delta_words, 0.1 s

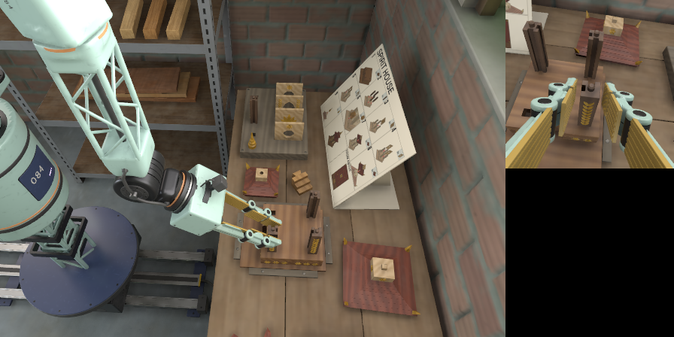R 25 798 396, 75 66 -4, -6 1 -100, 38. Camera 941, -2 81 59, 100 2 0

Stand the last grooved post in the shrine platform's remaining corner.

R left 4 up 8 away 1 tipaway 0
